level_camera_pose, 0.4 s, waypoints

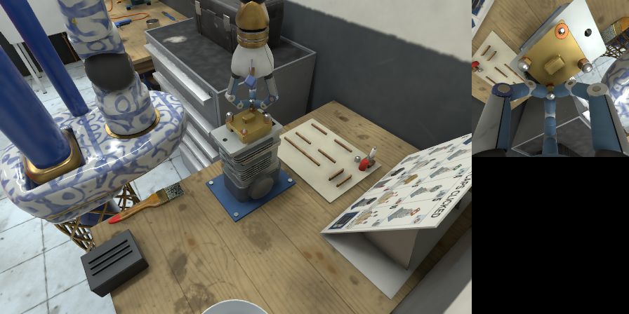R 22 362 502, -1 100 1, -82 -1 57, 10, tips 0 -13 131, 12 7 132, -11 6 132. Base. Camera 622, -3 73 68, 100 4 0
R506591376499600501418499557010t500500500i500500500m500500500 B500500500

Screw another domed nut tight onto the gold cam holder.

R506591376499600501418499557000t500505497i493495496m507497496
